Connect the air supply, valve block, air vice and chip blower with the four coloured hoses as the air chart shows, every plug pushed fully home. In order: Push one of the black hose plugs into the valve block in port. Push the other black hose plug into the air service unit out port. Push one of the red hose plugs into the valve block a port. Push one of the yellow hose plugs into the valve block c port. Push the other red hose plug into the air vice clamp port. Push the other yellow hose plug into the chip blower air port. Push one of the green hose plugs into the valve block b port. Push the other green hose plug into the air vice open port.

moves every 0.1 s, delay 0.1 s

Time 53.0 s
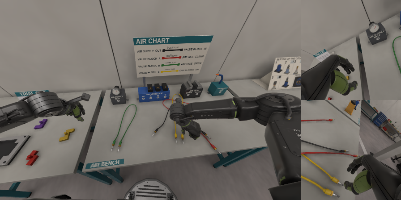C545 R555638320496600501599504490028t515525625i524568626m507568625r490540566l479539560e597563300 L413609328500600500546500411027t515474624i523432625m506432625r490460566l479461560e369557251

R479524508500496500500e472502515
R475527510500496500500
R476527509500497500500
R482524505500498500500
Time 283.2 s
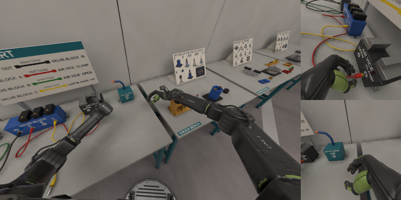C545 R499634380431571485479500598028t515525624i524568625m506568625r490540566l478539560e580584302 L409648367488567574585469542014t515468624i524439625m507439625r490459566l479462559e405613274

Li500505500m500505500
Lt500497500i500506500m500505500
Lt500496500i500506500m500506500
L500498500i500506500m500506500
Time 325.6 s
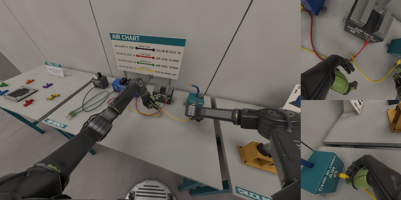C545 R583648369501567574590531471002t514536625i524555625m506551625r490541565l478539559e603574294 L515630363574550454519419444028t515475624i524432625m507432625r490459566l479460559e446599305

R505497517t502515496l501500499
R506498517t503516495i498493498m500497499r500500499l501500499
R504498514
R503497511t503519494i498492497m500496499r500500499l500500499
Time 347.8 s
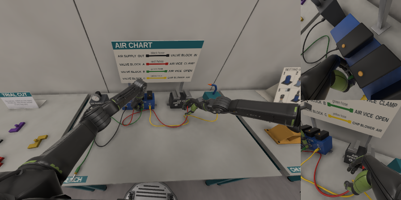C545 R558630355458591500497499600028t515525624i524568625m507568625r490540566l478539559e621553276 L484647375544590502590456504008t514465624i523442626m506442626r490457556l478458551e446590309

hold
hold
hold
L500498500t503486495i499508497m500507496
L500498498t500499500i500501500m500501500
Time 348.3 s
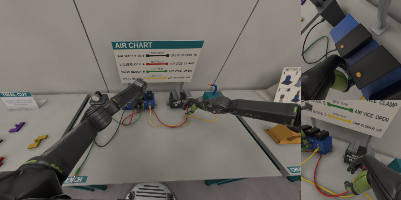C545 R558630355458591500497499600028t515525624i524568625m507568625r490540566l478539559e621553276 L484647376544590502590456504008t514465624i523442626m506442626r490457556l478458551e446589309

Lt500502500i500498500m500498500
Lt499504500i499496500m500496500
L500499498504500500500t500506499i500493499m500493499r500501502l500501501
L499499496508500500500t501505500i500493499m500493499r500501504l501503503
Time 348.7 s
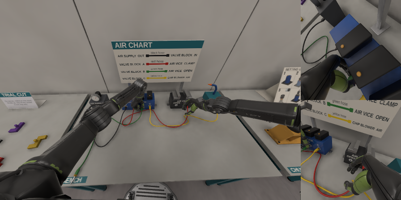C545 R558630354458591500497499600028t515525624i524568625m507568625r490540566l478539559e622553276 L484647375544590504590456503015t513468624i523439626m507439626r490457556l478458551e445591308

L499499493512497502500t501503501m500497500l500501504
L500499490516494503500t501500501i500499500r500501506l500501503
L500500489517493503500l500500502
L500501490517492503500i501502500r500501505l500500503
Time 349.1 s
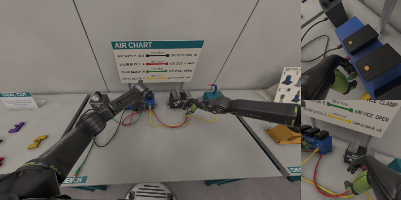C545 R558630354458591500497499600028t515525624i524568625m507568625r490540566l478539559e622553276 L484647373540589524591459500023t514472625i523433625m507434625r490459562l478460555e436598304

L501501491517492504500
L501501490517493504500l501499503e495510493
L501501490517493503500r500500501l501500502e498512491
L501501491517492503500e505519486
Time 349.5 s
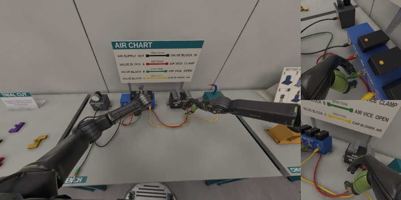C545 R558630354458591500497499600028t515525624i524568625m507568625r490540566l478539559e621553276 L485647370530581551593464501022t515472625i524435625m507434625r490460566l478460558e434603300

L502501490517492504500e511524482
L501501491516493504500l500501501e511523482
L500500494510496502500e507514488
hold
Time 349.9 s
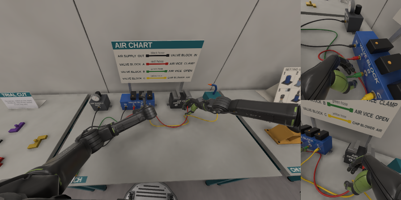C545 R558630354458591500497499600028t515525624i524568625m507568625r490540566l478539559e621553276 L485648368520567571595469503022t515472625i524435625m507434625r490460566l478461559e437612293

hold
hold
hold
L498500500t500494500i500504501m500506500
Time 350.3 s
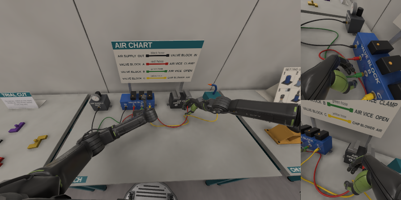C545 R558630354458591500497499600028t515525624i524568625m507568625r490540566l478539559e621553276 L485648368519567572595469503022t515472625i524435625m507434625r490460566l478461560e438613293

Le503504497
L498500500t500494500i500505500m500506500
Lt500495500i499507500m500506500
Lt500495500i500507500m500506500
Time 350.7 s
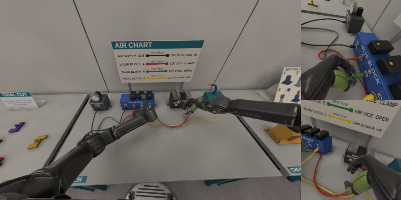C545 R558630354458591500497499600028t515525624i524568625m507568625r490540566l478539559e621553276 L484648368519567572595469503009t515465625i524440626m507441626r490460566l478461560e438614292

Lt500495500i500506500m500506500
Lt500499499i500504499m499507499
L499499500i499502499m499507499
L499499501m500505499
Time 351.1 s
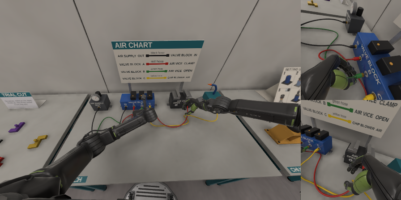C545 R558630354458591500497499600028t515525624i524568625m507568625r490540566l478539559e621553276 L484648368519567572595469503005t515466625i524445626m506446626r490460566l478461560e438614292

L499499503t501488497i499505498m500505497r500500499l501500499e505502499
L500498506t502487497r500500498
L499497509t502487497l501499498
L499497512r500500498
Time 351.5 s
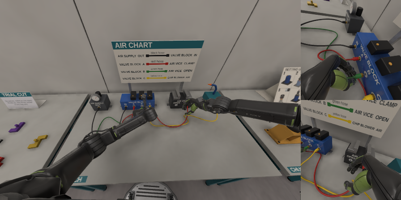C545 R558630355458591500497499600028t515525624i524568625m507568625r490540566l478539559e621553277 L484648370519567572595469503003t513464625i524445625m507447626r490460565l479461559e439614292

L498498514i499506498
L498498516t504488497l500500499
L498498517t505487496i498507498m499506497r500500499
L498499516t508485496m499507497l500500499
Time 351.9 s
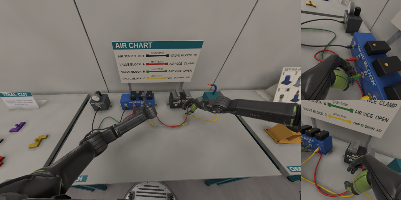C545 R558630355458591500497499600028t515525624i524568625m507568625r490540566l478539559e621553278 L484647374520567572595469503003t508464624i524446625m507446626r490460563l479460557e441613294

L499499512
L499499508t508483495i498508497m499508496r500499499
hold
Lt509481494i498509497m500509496r500499499l500500499
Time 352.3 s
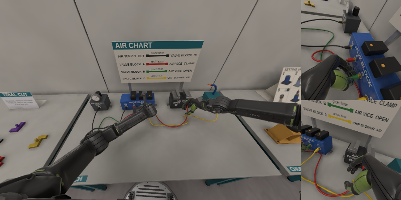C545 R558630355458591500497499600028t515525624i524568625m507568625r490540566l478539559e621553278 L484647375519567571595469503002t508463624i524447626m506446626r490459562l478460556e441612295

Lt509480494r500500499
Lm500509496
L499500505t508487496i499503498m499504497r500500501l501500500
L499500502t508500499i500493500m500494499r500500502l500500502
L499500500t507510500i500486500m500487499l501501504
L499499497t507512501i500486500m500487500r500500502l500501503
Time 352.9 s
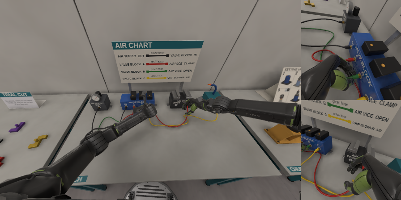C545 R558630355458591500497499600028t515525624i524568625m507568625r490540566l478539559e621553277 L484647374520567572595469503006t509464623i524443625m506443625r490459563l478460557e441613294

L498497495t506512501i499489500m500490501r500500502l500500502
L499494492t502505501i500497500m500497501l500500501
L499484487t500501500
L499475483r500501501e493497502
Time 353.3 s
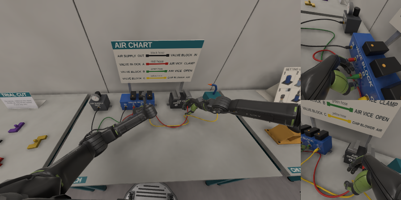C545 R558630354458591500497499600028t515525624i524568625m507568625r490540566l478539559e621553276 L484646371520567572595469503030t516476625i524431626m506432626r490459565l478461560e439613292

L498475481499503501500i500501500e489497501
L496480482499507501500e488503495
L495487486498511502500e487509488
L494492489497516503500t500499500e486510486
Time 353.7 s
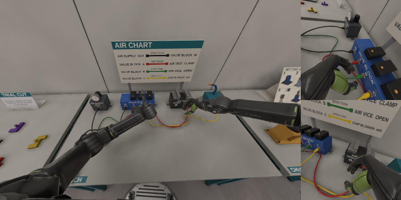C545 R558630354458591500497499600028t515525624i524568625m507568625r490540566l478539559e621553276 L483636364524568570595470496028t515475624i524432626m506432626r490460566l478461560e434615290

L494495490498518503500
L494496490498518503500
L493497490497518503500
L493497490497518503500
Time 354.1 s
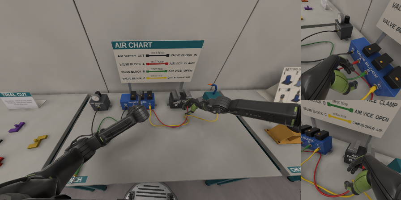C545 R558630354458591500497499600028t515525624i524568625m507568625r490540566l478539559e622553276 L482634359538572558592474472027t516474624i524432626m506432626r490460566l479461560e424615286

L493497489497518503500
L493497489498518503500
L493497490498518504500
L494497490497518504500e476487497
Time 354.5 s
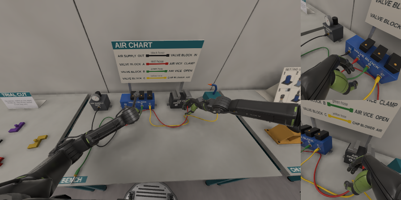C545 R558630354458591500497499600028t515525624i524568625m507568625r490540566l478539559e622553276 L479634354548576543582478448027t516474624i524432626m506432626r490460566l479461560e412612283

L494497490497518503500e476485497
L494497490497517503500e477486496
L494497490497518503500
L494497490497518503500
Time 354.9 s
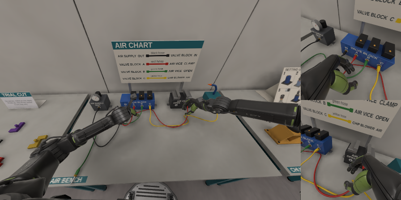C545 R558630354458591500497499600028t515525624i524568625m507568625r490540566l478539559e622553276 L478633349553581526567479428027t516474624i524432626m506432626r490460566l479461560e402606281

L494497490497518503500
L494498489497518503500
L495498489499518503500
L495498490500518503500
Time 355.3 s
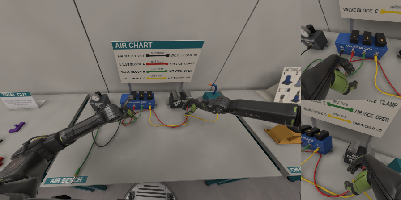C545 R558630354458591500497499600028t515525624i524568625m507568625r490540566l478539559e622553276 L475633344553584508545479413027t516474624i524432626m506432626r490460566l479461560e395600279

L495498489501518504500
L495498489502518504500
L495498489502518504500
L495498489502518503500
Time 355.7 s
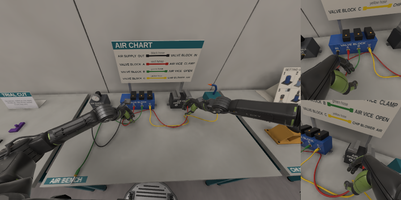C545 R558630354458591500497499600028t515525624i524568625m507568625r490540566l478539559e622553276 L473632340548587495521483404027t516474624i524432626m506432626r490460566l479461560e389595276

L496499489501518503500
L496499488502518504500
L496499489502518504500
L496499488502518504500
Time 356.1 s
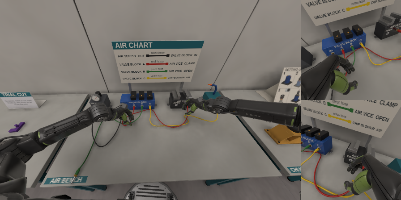C545 R558630355458591500497499600028t515525624i524568625m507568625r490540566l478539559e622553276 L471632334540590485494486401027t516474624i524432626m506432626r490460566l479461560e385590274

L495499488502518503500
L496499488502518503500
L496499489502518504500
L496500488502518504500
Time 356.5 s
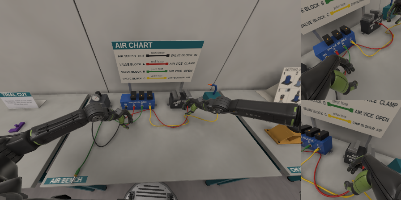C545 R558630355458591500497499600028t515525624i524568625m507568625r490540566l478539559e622553276 L469633329530593478468488406027t516474624i524432626m506432626r490460566l479461560e383587273

L496500488502518504500
L496500488502518504500e497491502
L496500488502518504500
L496500488502518503500
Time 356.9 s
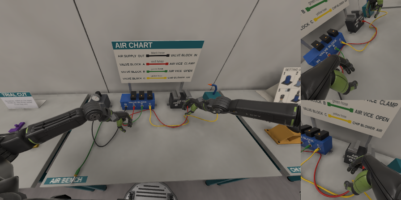C545 R558630355458591500497499600028t515525624i524568625m507568625r490540566l478539559e622553276 L467633324517595475444489418027t516474624i524432626m506432626r490460566l479461560e381583273

L496501488502518502500
L496501488503518501500
L496500487504518500500
L496501487504518499500
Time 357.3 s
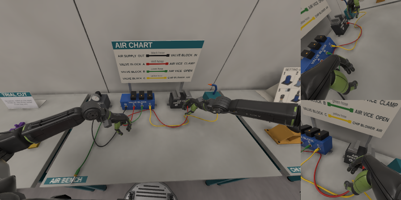C545 R558630355458591500497499600028t515525624i524568625m507568625r490540566l478539559e622553276 L465634319507597476424490436027t516474624i524432626m506432626r490460566l479461560e380582272

L495501487504518499500
L495501488504518500500
L496501488504518500500
L496501487504518499500
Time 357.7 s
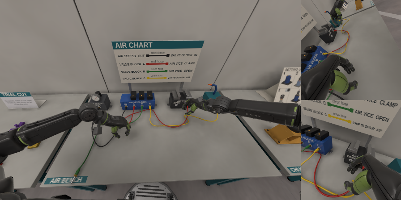C545 R558630355458591500497499600028t515525624i524568625m507568625r490540566l478539559e622553276 L463634314502598481409494459027t516474624i524432626m506432626r490460566l479461560e379581270

L495501487504518499500
L495502487504518500500
L496502487504518500500
L496502487504518499500
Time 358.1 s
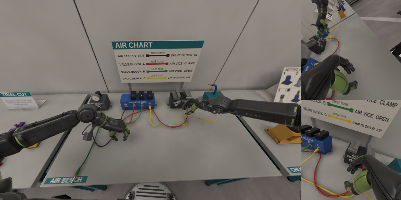C545 R558630355458591500497499600028t515525624i524568625m507568625r490540566l478539559e622553276 L461636309498599487401496485027t516474624i524432626m506432626r490460566l479461560e378581269

L495501488504518499500
L495501488504518500500
L495502487504518500500
L495502486504518499500
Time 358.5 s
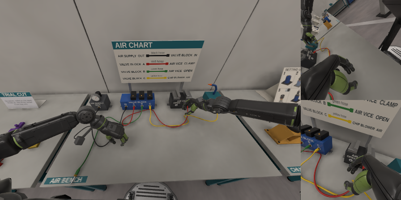C545 R558630355458591500497499600028t515525624i524568625m507568625r490540566l478539559e622553276 L458637304496600495401497513027t516474624i524432626m506432626r490460566l479461560e377580268

L495502487504518499500
L496502488504517500500
L498500493503510500500
L499499497501503500500
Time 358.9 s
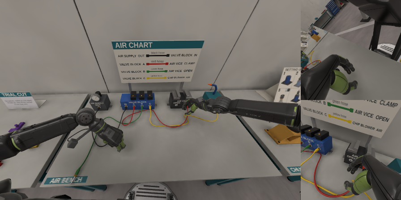C545 R558630355458591500497499600028t515525624i524568625m507568625r490540566l478539559e622553276 L457638300497600502407496537027t516474624i524432626m506432626r490460566l479461560e377580267

hold
hold
B499501500
B495507501
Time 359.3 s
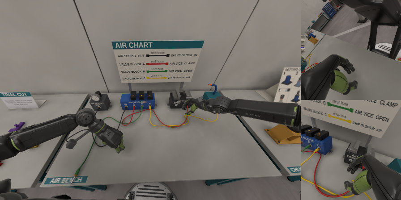C545 R558630355458591500497499600028t515525624i524568625m507568625r490540566l478539559e622553276 L456638299497600502408496538027t516474624i524432626m506432626r490460566l479461560e377580267

L500499499 B488519503
B480531505
B474540506
B470545507
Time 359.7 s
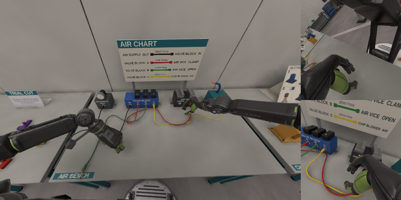C545 R557630354458591500497499600028t515525624i524568625m507568625r490540566l478539559e620553275 L455638298496600502408496538027t516474624i524432626m506432626r490460566l479461560e375580265

B471544507
B475539506
B481529504
B489516503
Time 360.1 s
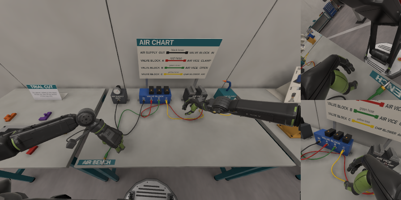C545 R559630355459591500497498600028t515525624i524568625m507568625r490540566l478539559e624553278 L457638300497600503408496538027t516474624i524432626m506432626r490460566l479461560e380581268

hold
hold
hold
hold
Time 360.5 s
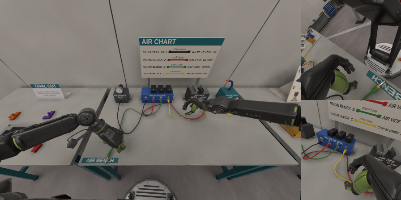C545 R558631355458591500497499600028t515525624i524568625m507568625r490540566l478539559e621553276 L456638300496600502408496538027t516474624i524432626m506432626r490460566l479461560e376581267

hold
hold
hold
hold
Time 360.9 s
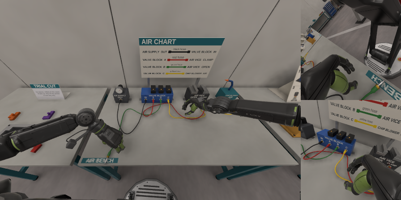C545 R558630355458591500497499600028t515525624i524568625m507568625r490540566l478539559e622553277 L456638300497600502408496538027t516474624i524432626m506432626r490460566l479461560e377580267

hold
hold
L488510496500496500500
L476522494500491500500
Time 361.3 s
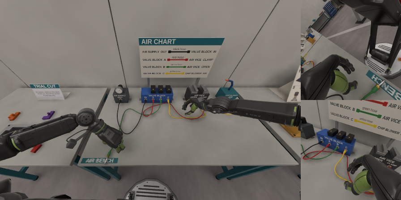C545 R558630355458591500497499600028t515525624i524568625m507568625r490540566l478539559e622553276 L454640299497600502407496536027t516474624i524432626m506432626r490460566l479461560e376580265

L472526493500490500500
L474525493500490500500
L482524495499493500500
L491521498500497500500
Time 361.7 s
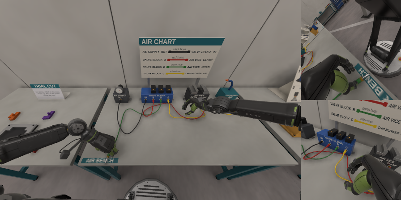C545 R558630355458591500497499600028t515525624i524568625m507568625r490540566l478539559e622553277 L444651297497600501403497522027t516474624i524432626m506432626r490460566l479461560e373576257

L497516499
L500510499
L501504499
L500501499m500499500
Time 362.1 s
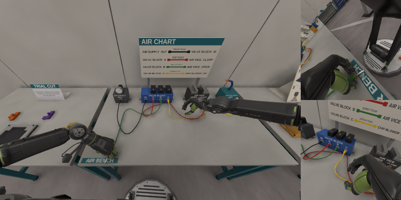C545 R558630355458591500497499600028t515525624i524568625m507568625r490540566l478539559e622553277 L443656297497600501402497522026t516474624i524433625m506433625r490460566l479461560e373578257

Li500499500
hold
Lt500495500i500504500m500505500
hold
L500502499t499495500i500504500
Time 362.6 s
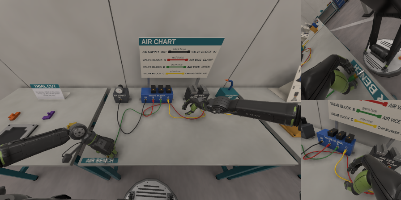C545 R558630355458591500497499600028t515525624i524568625m507568625r490540566l478539559e622553277 L443656297497600501402497522021t516471624i524434625m507436625r490460566l479461560e373578257

L499502499t499496500i500505500m500505500
L498501499t500496500i500505500m500505500
Lt500495500m500505500
Lt500495500i499506500m500505500
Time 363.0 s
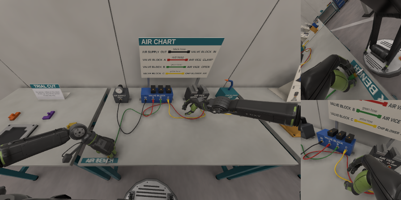C545 R558630355458591500497499600028t515525624i524568625m507568625r490540566l478539559e622553277 L443656297497600501402497522012t515467625i524439626m507441626r490460566l479461560e373578257

Lt500499500i499502500m500501500
Lt501489496i499505498m499505497r500500499l500500499
L498501499t502478491i498510496m499509495r500500497l501500497
L499500499t503470487i498514494m499513493
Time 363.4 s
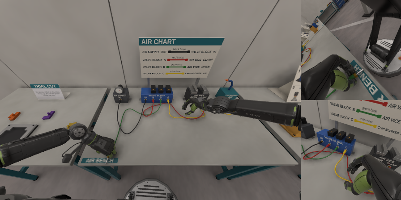C545 R558630355458591500497499600028t515525624i524568625m507568625r490540566l478539559e622553277 L443656297497600501402497522010t515466624i524440625m506442625r490460565l479461559e373578257

Lt503472488r500500497l501499497
Lm499514493r500500497l501499497
Li497513495
Lr500500497l500500498
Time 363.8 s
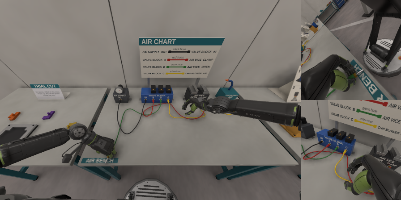C545 R558630355458591500497499600028t515525624i524568625m507568625r490540566l478539559e622553277 L443656297496600501402496522008t515465624i524441625m506442625r490460561l479460555e373578257

Lr500500497l500500498
hold
Lr500499498l500499498
L501500500
hold
